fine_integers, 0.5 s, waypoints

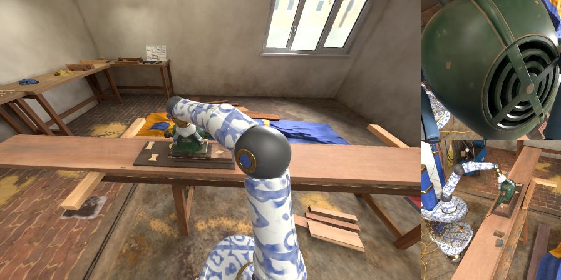R 585 269 228, 50 -3 -86, 41 -87 27, 140, tips 0 -82 145, 73 40 143, -62 32 148. Base. Head 1 39. Camera 26 155 659, 77 2 -63, 2 -100 0
58482,26942,22775,27957,7126,7449,14021,0,-8152,14506,7301,4013,14260,-6160,3218,14825,0,0,0,245,6849

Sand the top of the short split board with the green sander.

58496,25916,22629,28000,7114,7572,12530,-100,-4483,15066,2823,1585,14858,-1026,976,14319,-10,-43,-30,216,6834
